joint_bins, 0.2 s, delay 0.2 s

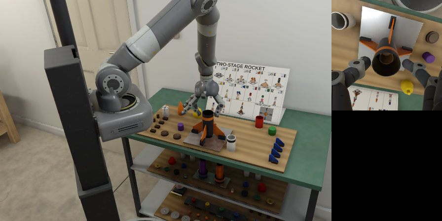R joints 15 48 41 119 -69 41 -84, 495 159 163, 1 0 -100, -78 63 -1, 64, tips 0 -45 176, 30 116 164, 0 42 178, -30 123 159. Torso joints 906. Base. Camera -65 -970 912, 26 83 -50, 94 -34 -9

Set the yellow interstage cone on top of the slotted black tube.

117 133 132 116 128 139 109 108 128 128 128 128 129 128 128 128 128 128 128 128 128 128 128 128
